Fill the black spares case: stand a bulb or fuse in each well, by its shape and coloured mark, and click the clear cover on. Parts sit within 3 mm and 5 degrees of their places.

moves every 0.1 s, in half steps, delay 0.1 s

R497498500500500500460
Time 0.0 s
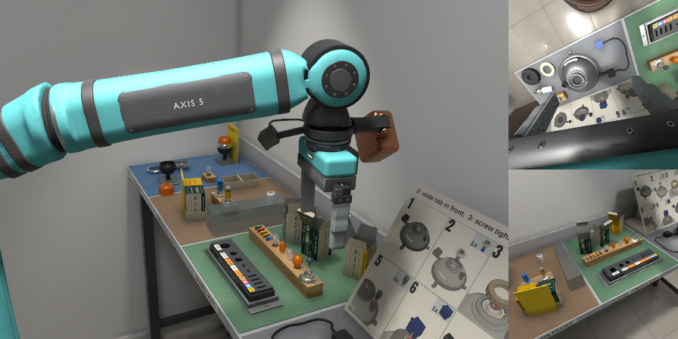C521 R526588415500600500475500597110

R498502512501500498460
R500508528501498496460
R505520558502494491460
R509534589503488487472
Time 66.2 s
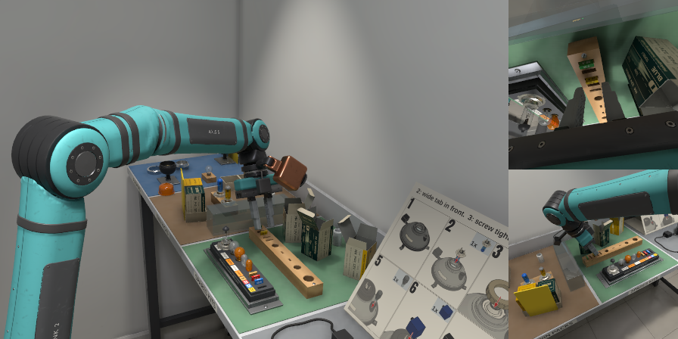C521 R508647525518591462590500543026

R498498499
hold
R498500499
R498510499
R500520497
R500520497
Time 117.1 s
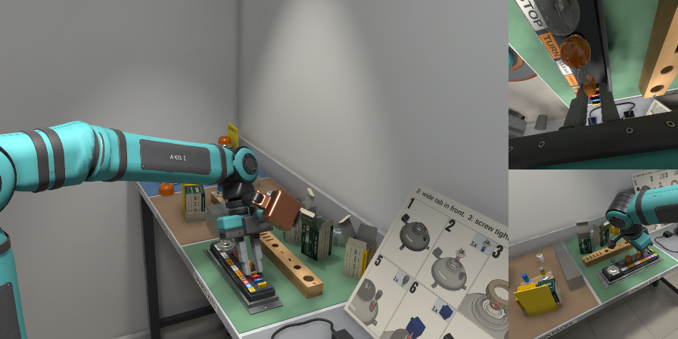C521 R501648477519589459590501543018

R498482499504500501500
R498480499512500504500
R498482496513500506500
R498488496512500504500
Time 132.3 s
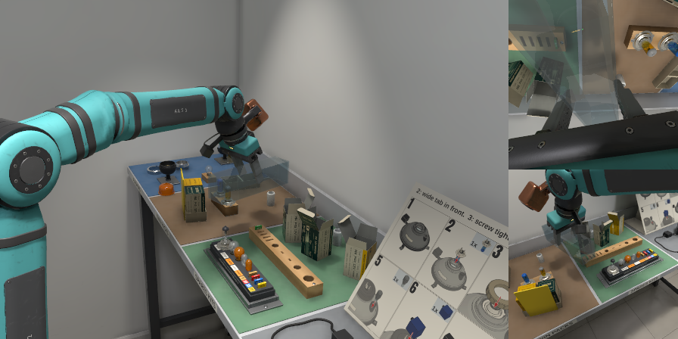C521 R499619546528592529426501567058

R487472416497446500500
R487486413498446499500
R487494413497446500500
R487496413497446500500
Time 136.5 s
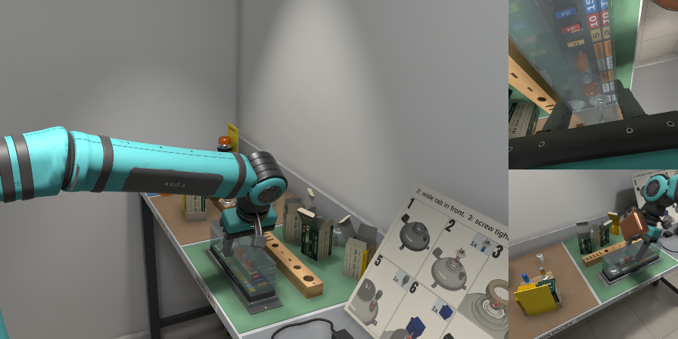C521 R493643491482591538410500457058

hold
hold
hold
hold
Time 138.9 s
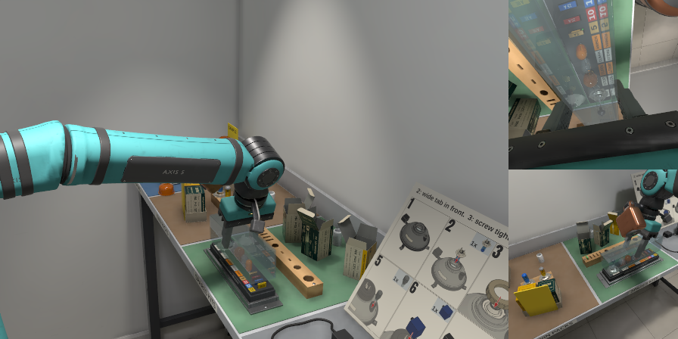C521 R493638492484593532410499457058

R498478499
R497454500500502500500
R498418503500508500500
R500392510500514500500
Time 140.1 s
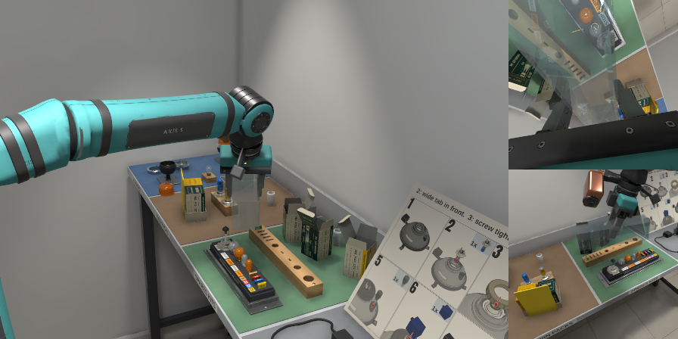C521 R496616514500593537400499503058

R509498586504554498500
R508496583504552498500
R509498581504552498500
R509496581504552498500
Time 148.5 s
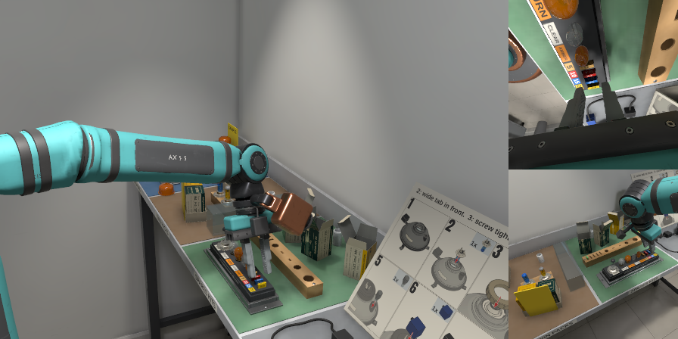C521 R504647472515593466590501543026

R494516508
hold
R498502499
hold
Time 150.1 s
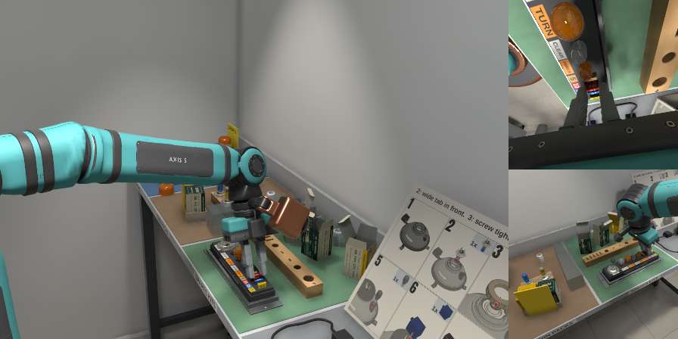C521 R503647473517592465590500543018

hold
R498494499
hold
hold
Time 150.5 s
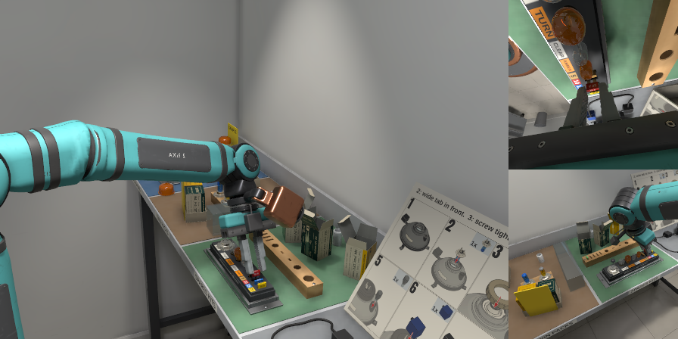C521 R503645473520588457590500543018

R498510499
R498520499
R498522499
hold
hold
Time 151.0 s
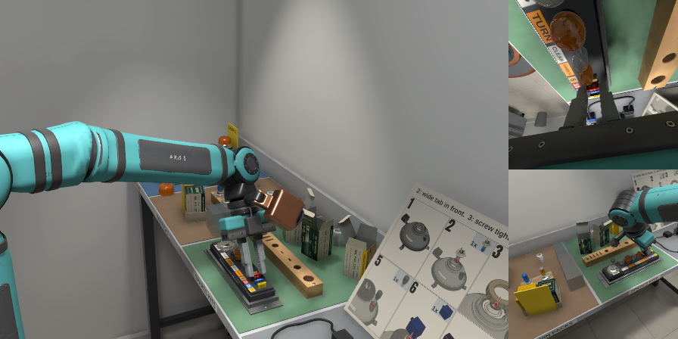C521 R503648473520588457590500543018

hold
hold
R498498499500500500510
R498498499500500500508
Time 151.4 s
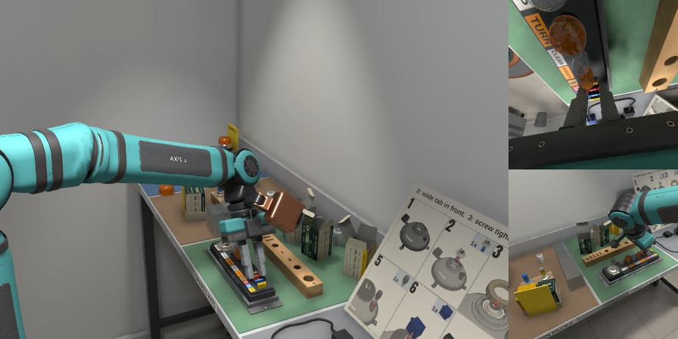C521 R503649473520588457590500543018

hold
hold
R500490497
R500480497
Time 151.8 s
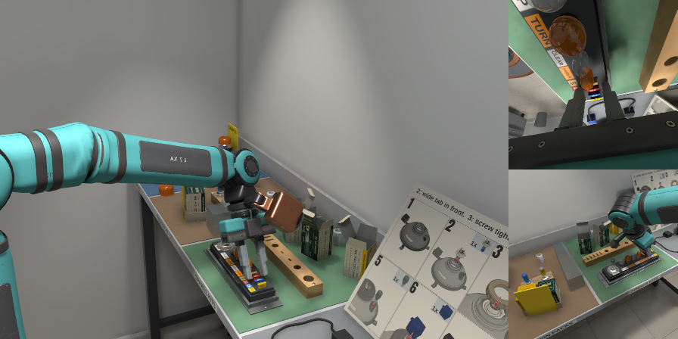C521 R503648473520588457590500543026

R505470484504500501500
R514464463508500503500
R523468445509500505500
R526478439509500505500
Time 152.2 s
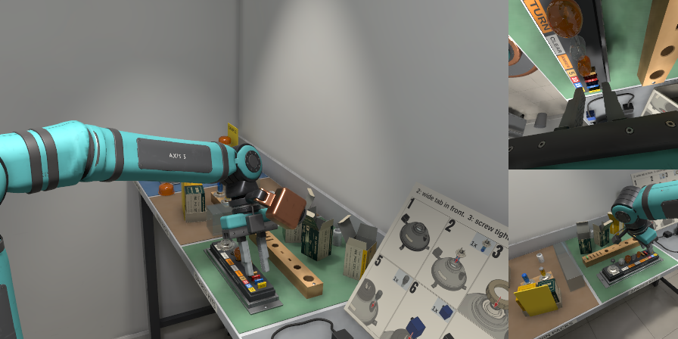C521 R505644470519589459590500543026

R520488452
R511494470
hold
hold
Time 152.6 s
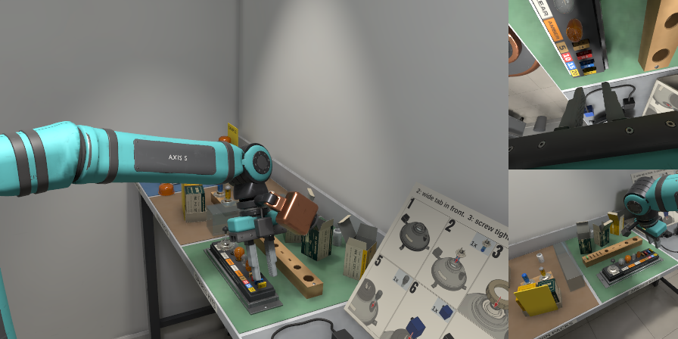C521 R507643464518591462590500543026

hold
hold
R494512511497500498500
R488524521495500496500
R488534521492500497500
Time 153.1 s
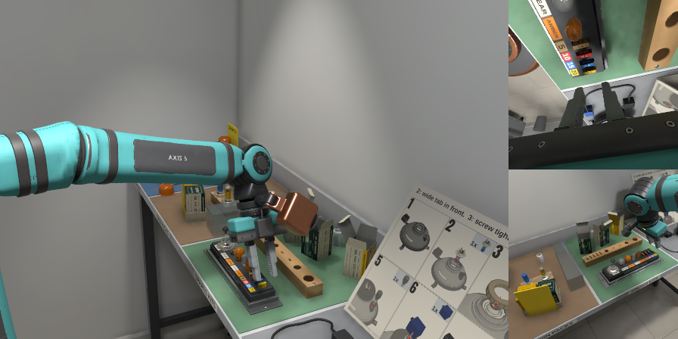C521 R507645465519590460590500543026

R490530515
R496520505
hold
hold
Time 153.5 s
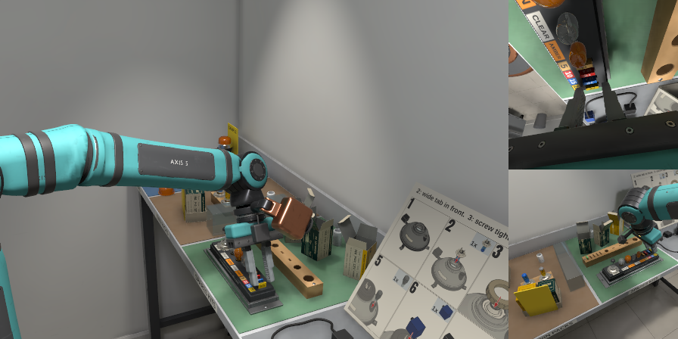C521 R506648467519589458590500543026

hold
hold
R498498499500500500488
hold
hold
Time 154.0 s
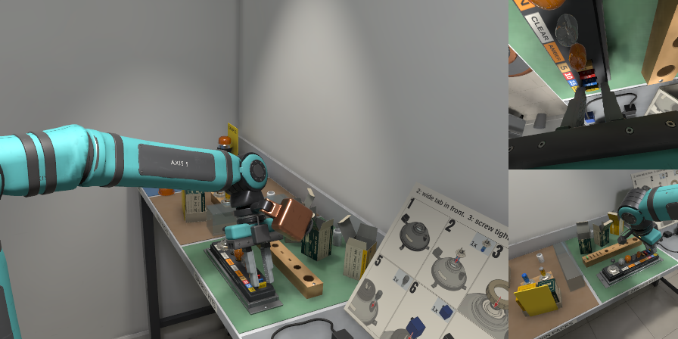C521 R506648467519589458590501543018

R498498499
R498494499
R498488499
R498482499504500501500
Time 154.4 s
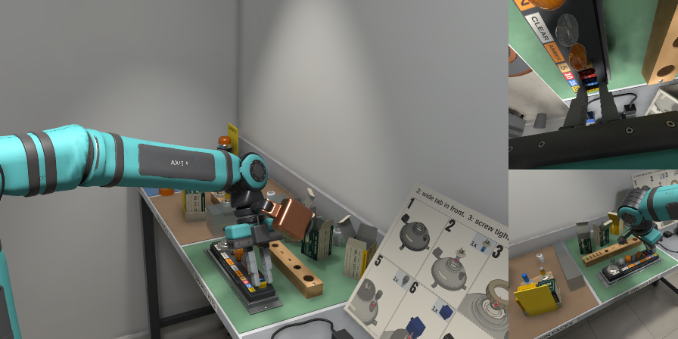C521 R506648467519589458590501543018

R498480496512500504500
R498482496513500506500
hold
R500492497506500502500
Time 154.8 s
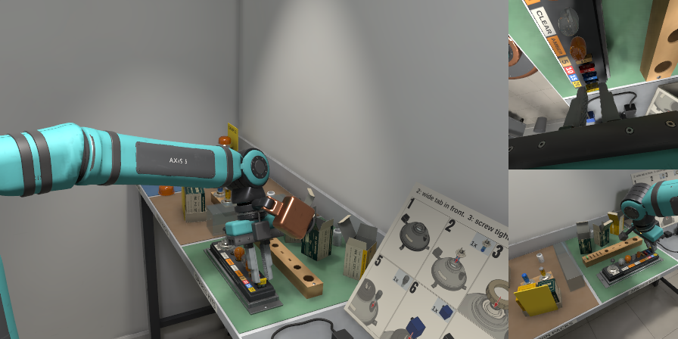C521 R506646466517592464590500543018

hold
hold
hold
R498510499
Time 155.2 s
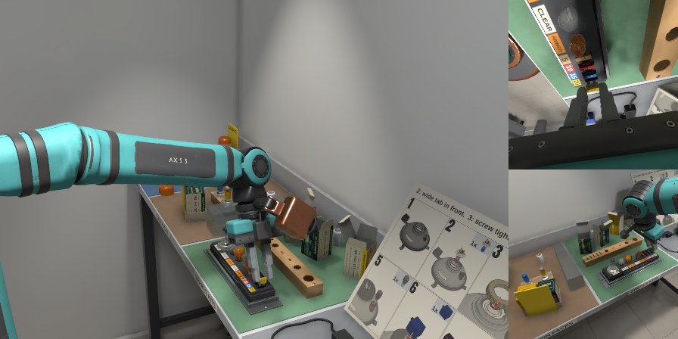C521 R506646466517592464590500543018

R498520499
R498520499
R498512499
hold
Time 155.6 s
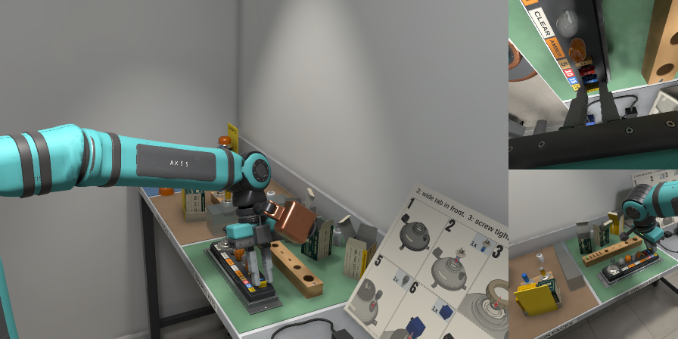C521 R506648466517592464590500543018

R498500499
hold
hold
R498498499500500500510
R498498499500500500508
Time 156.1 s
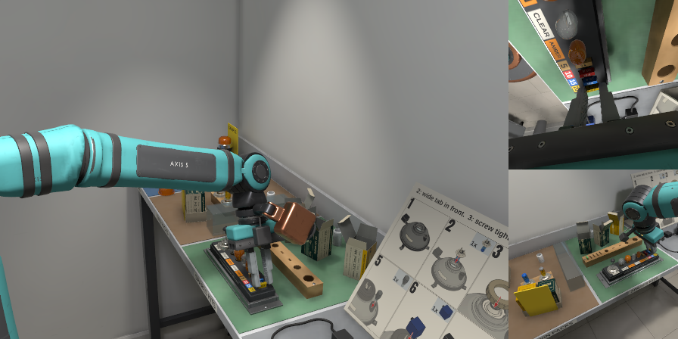C521 R506649467517592464590500543018

hold
hold
R498490499
R500478497
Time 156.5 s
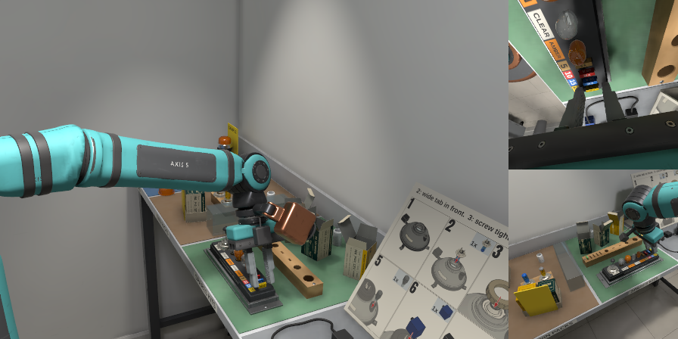C521 R506649467517592464590500543026

R502468491498500499500
R506462482497500498500
R507468478494500498500
R505478481
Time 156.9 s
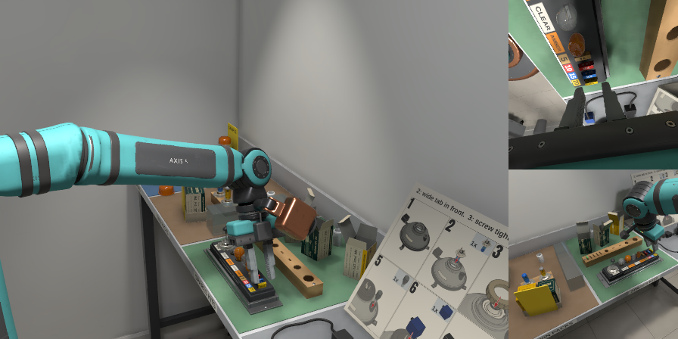C521 R507644465518591463590500543026

hold
hold
hold
hold
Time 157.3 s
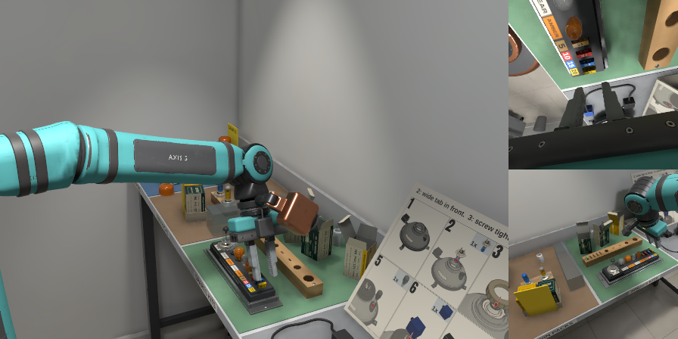C521 R508643464518591462590501543026

R499480502500494500500
R495460509500488500500
R486436530501474498500
R475428557501464498540
R465440582501454498540
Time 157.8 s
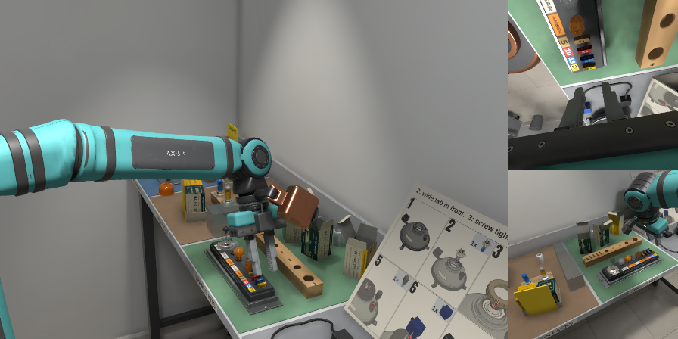C521 R507637466521591463587500550026

R460460599500450500540
R459480603500446500520
R458492602500446500500
R457496599502446501500
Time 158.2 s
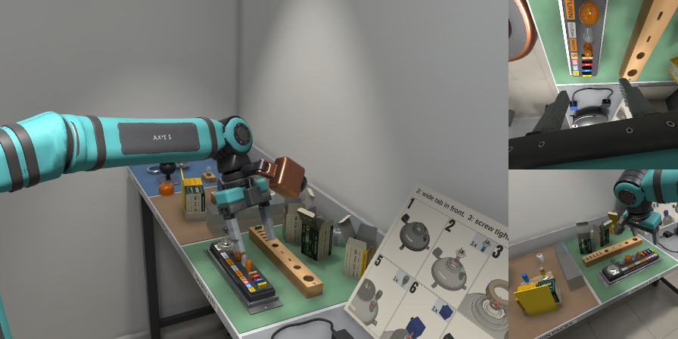C521 R500631482531590470568501573076

R460498596502448501500
R461498594502448501500
R462498593503446500500
R461498591503446500500
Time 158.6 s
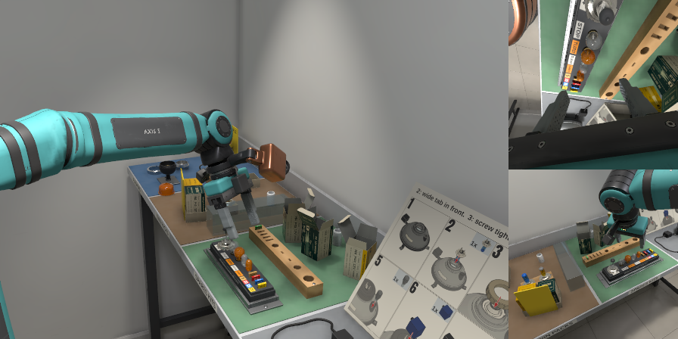C521 R494631497538591480545501589076

R461498591503446500500
R462500593502446501500
R462500593502446501500
R461500594502446501500
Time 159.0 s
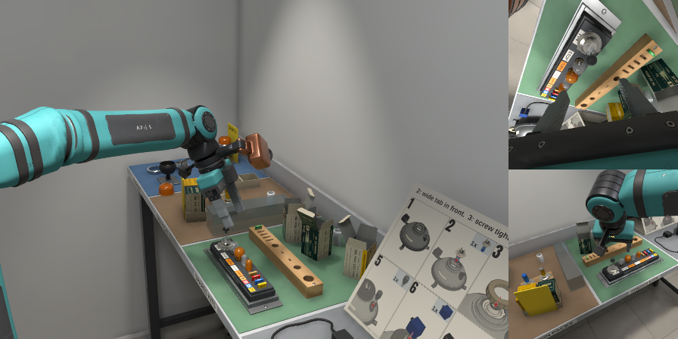C521 R489631510541591490521501598076

R460498596502448501500
R459498600502448501500
R457500606503448500500
R455506612503448500500
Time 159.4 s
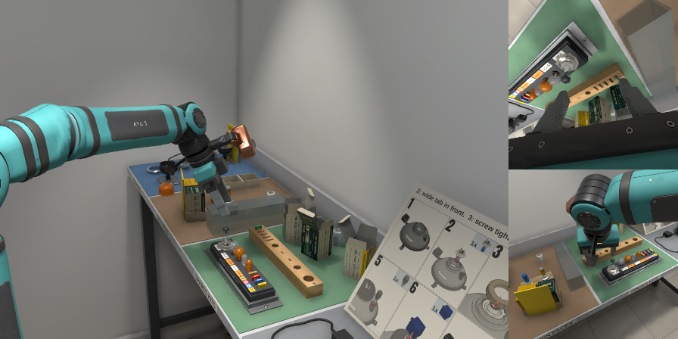C521 R483631527542591504490501599076

R455516612503450500500
R462528593502458501500
R473536566502468501500
R486530534502480501500
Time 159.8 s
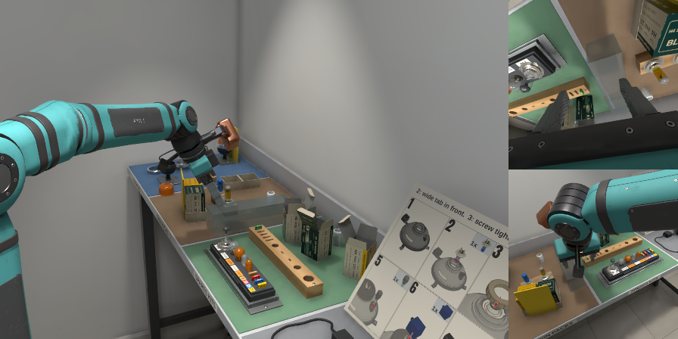C521 R476634543540591514466501594076

hold
hold
hold
hold
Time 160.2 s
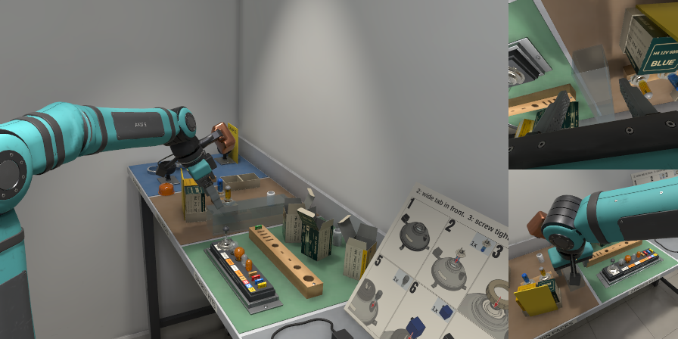C521 R476637544539591516462500593076

R516502505
R536508513
R570516527
R597526539
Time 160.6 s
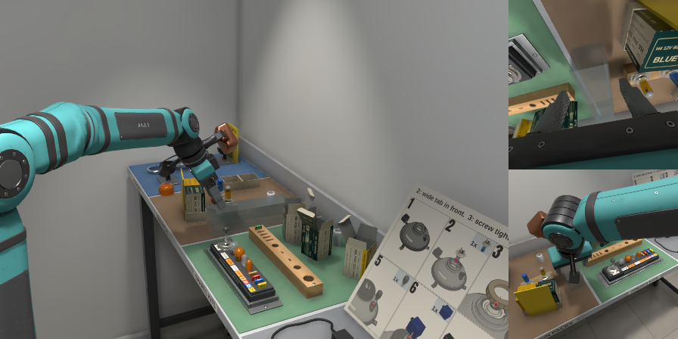C521 R482638547539591516462500593076

R613538544
R613552544
R588556534
R556556519
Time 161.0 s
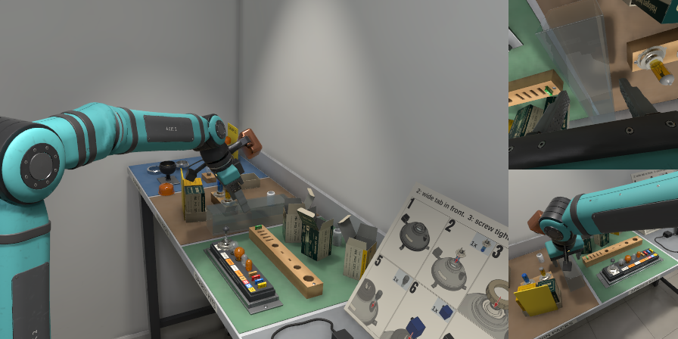C521 R498646554538591516462500593076

R527538508
hold
hold
hold
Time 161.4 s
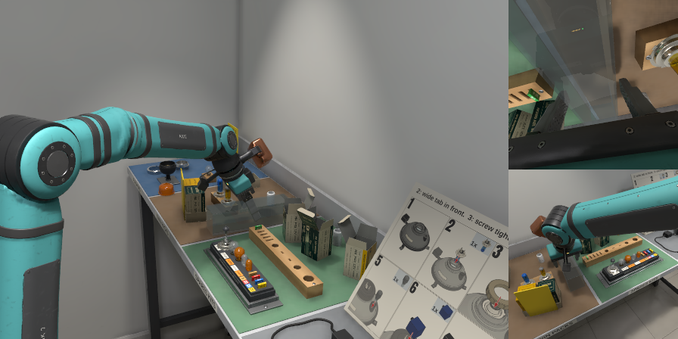C521 R500650555539591516462500593076

hold
R498498499500500500494
hold
R498498499500500500494
hold
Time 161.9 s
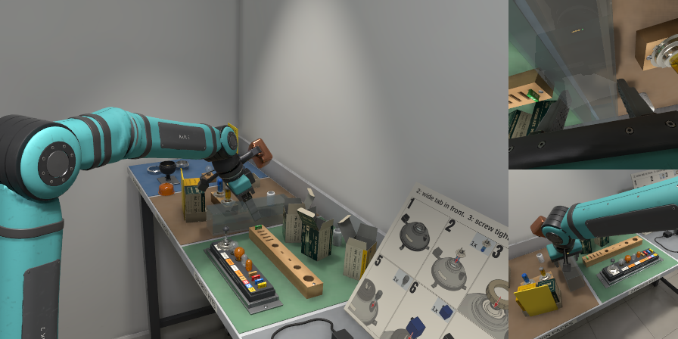C521 R500650555539591516462500593063

R500496497500500500494
hold
R500496497500500500494
hold
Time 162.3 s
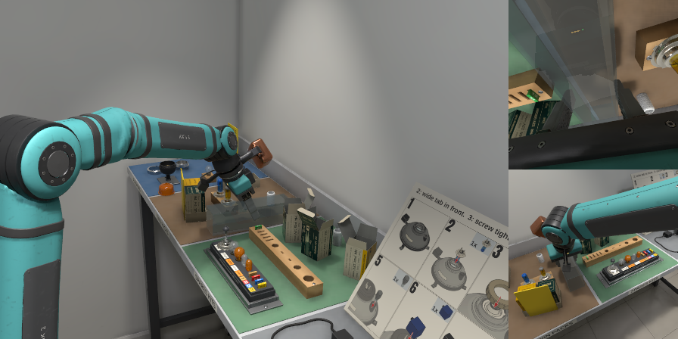C521 R500650555539591516462500593058

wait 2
R497486498
R497466498
R497436498500494500500
R498402496500482500500
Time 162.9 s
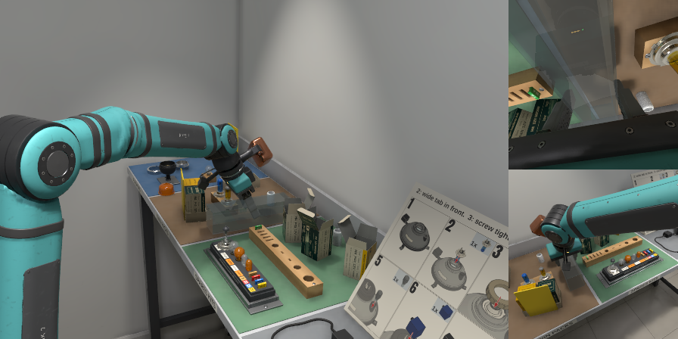C521 R500645555538591516461500592058

R499380492500468500500
R497374485500456500500
R495382473497450500500
R495394465497448500500
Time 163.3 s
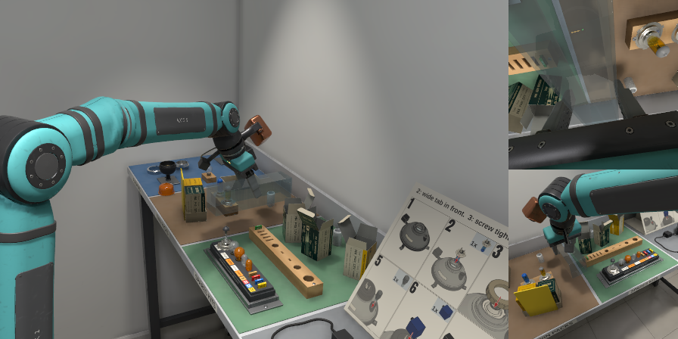C521 R500630553535591522445501583058

R493412451497446500500
R491432437499446502500
R488452424499446502500
R487470416497446500500
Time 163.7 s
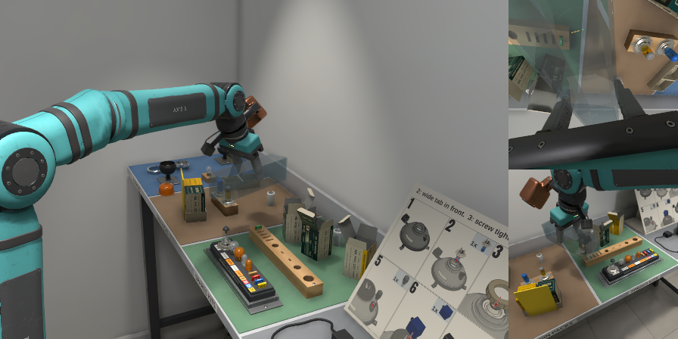C521 R499617543525592531421501561058

R487484413497446500500
R487494413497446500500
R487496413497446500500
R487498413497446500500
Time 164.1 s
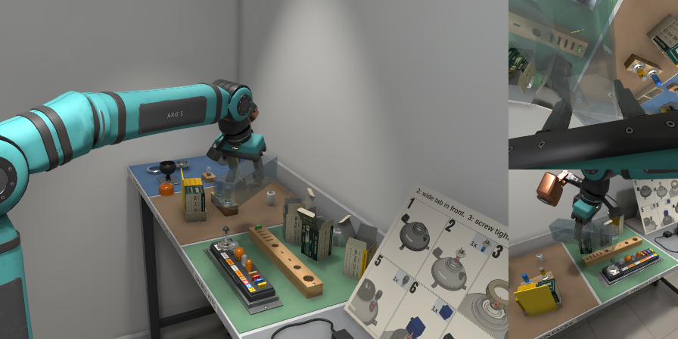C521 R497616530516592536407502536058

R485496412496446499500
R485496412497446498500
R485496409497446498500
R486498408498446499500
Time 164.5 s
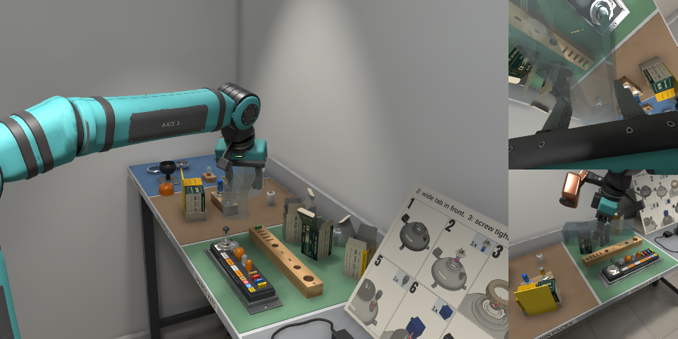C521 R495616517506592538400504507058

R486498405498446499500
R486500402497446500500
R485510399496446499500
R485528399497446498500
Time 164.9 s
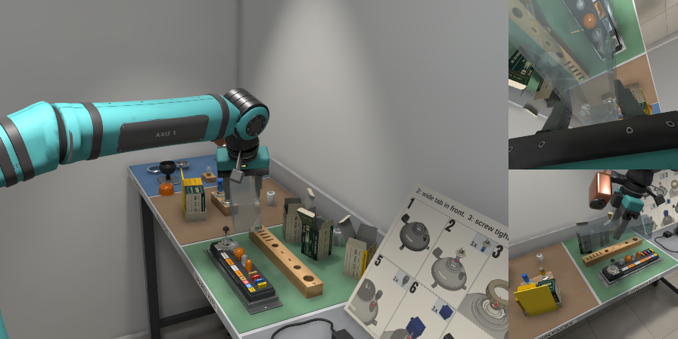C521 R494617502496593537402504478058

R487558413497452498500
R490592436497460498500
R493608464498472499500
R497602485497484500500
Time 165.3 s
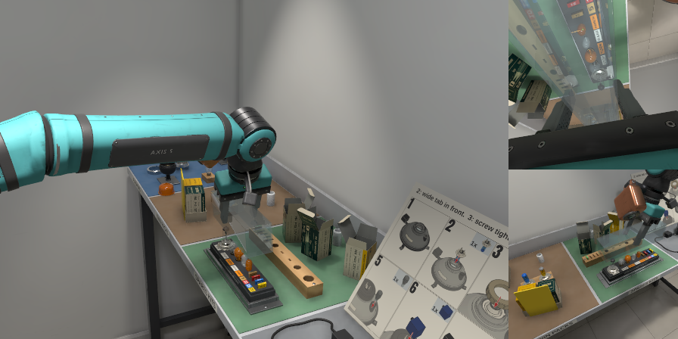C521 R492628493490593535409505459058

R498574493
R498540496
hold
hold
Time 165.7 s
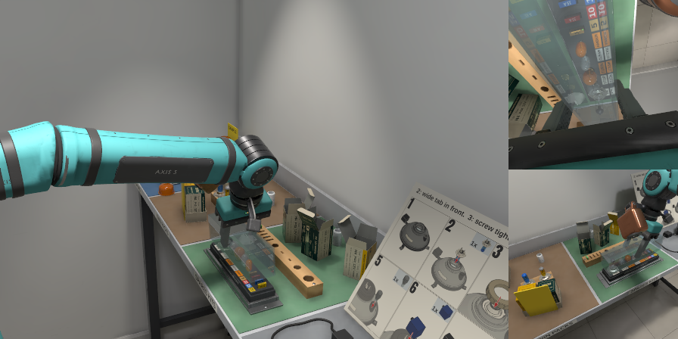C521 R492638492488593534410504457058

hold
hold
R497502500498500499490
R497506500
R497508500
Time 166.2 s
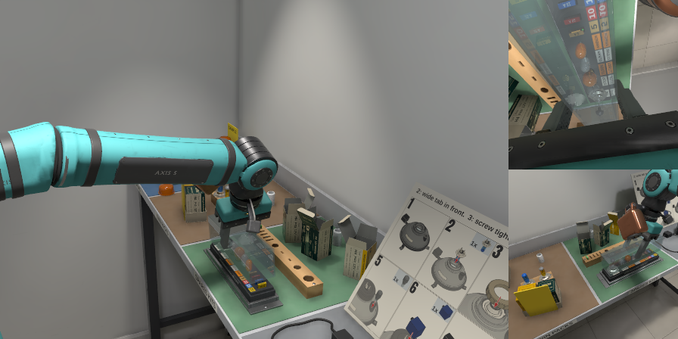C521 R492638492489594533410505457058

R498506499498500499500
R501504498
R501502498500500500500
R501500498500500503500
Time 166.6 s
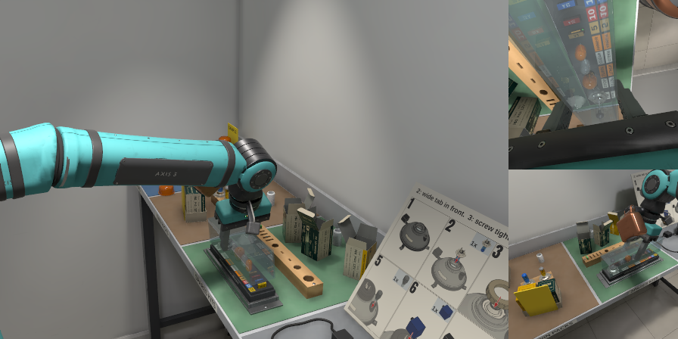C521 R492640492489594533410505457058

R501500498498500506500
R501500498497500508500
R501502498497500508500
R502506497501500508500
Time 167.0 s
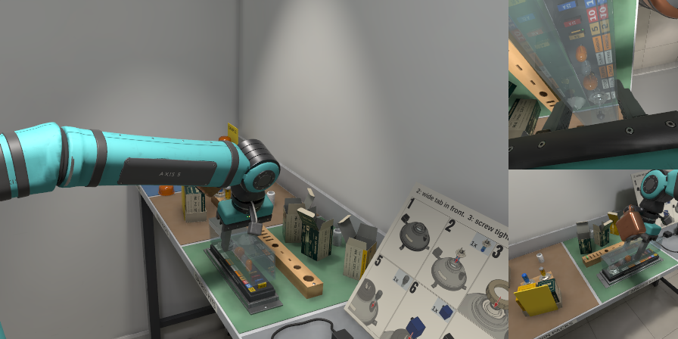C521 R493640492486594532410501457058

R501508496505500507500
R499512494511500506500
R499512494512500504500
R498510496
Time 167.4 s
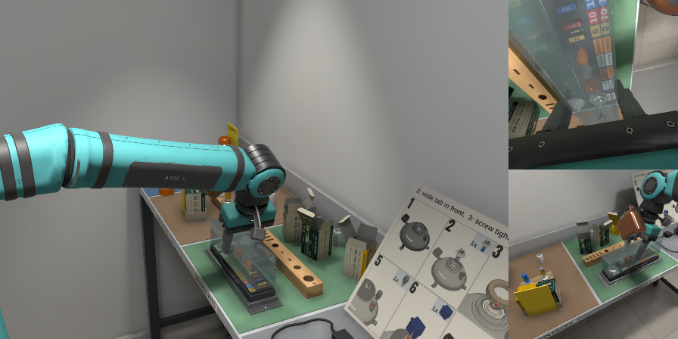C521 R493642492483592535410500457058

R500506497506500502500
hold
hold
hold
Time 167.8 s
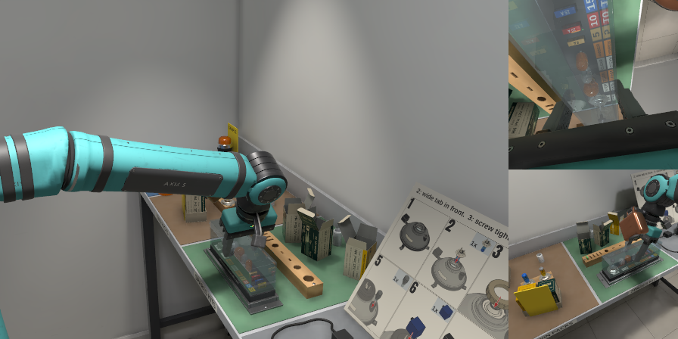C521 R493643492482591538410500457058

hold
hold
hold
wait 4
R498504499
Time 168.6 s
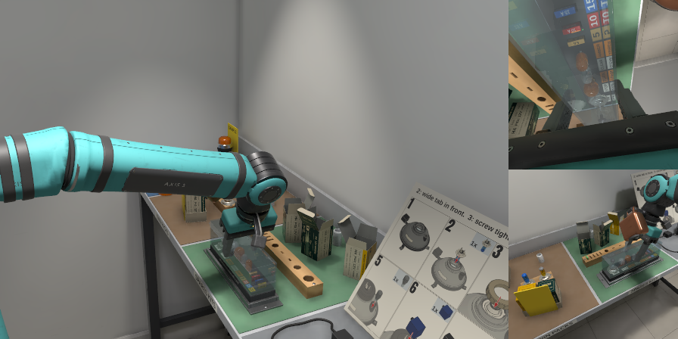C521 R493643492482591538410500457058

R498510499
R497514500
R497518500
R497520500
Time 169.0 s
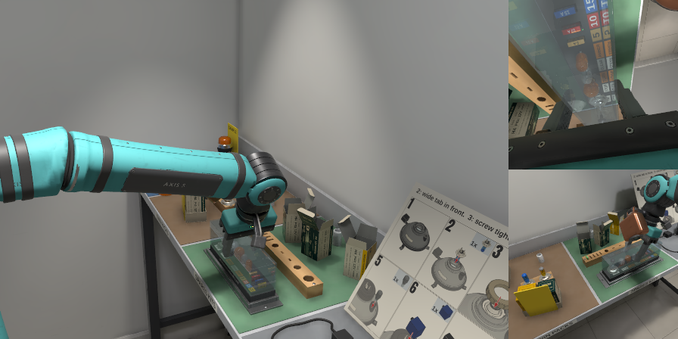C521 R493643492482591538410500457058

R497522500
hold
hold
hold
R497514500
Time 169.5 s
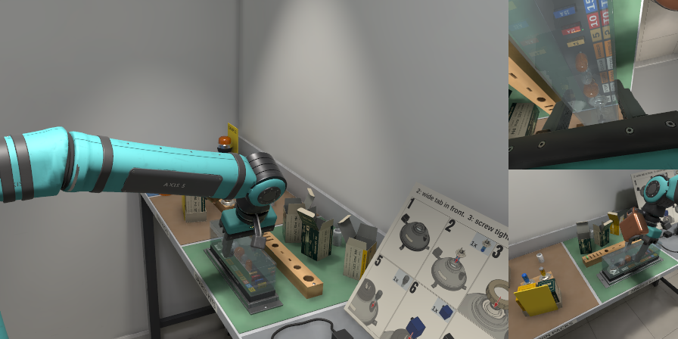C521 R493643492482591538410500457058

R497508500
R497504500
R497502500
hold
hold
R498502499500500500509
R497502500502500501518
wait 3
